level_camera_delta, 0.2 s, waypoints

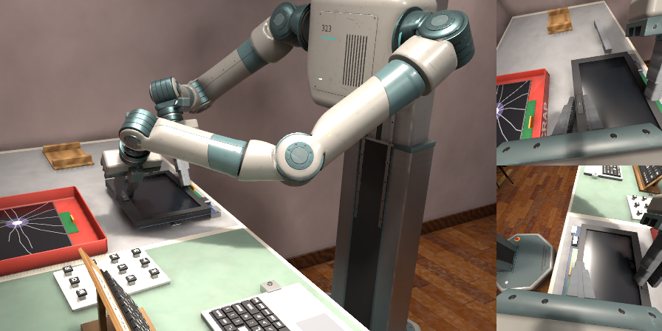R -152 499 1253, 26 83 -48, -88 -1 -48, 0. L -298 502 1178, -30 79 53, 88 0 48, 22. Base. Camera 531, 1 34 94, 100 -3 0

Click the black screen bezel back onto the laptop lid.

R500498500502500500500 L500500500499500500478 B500500500
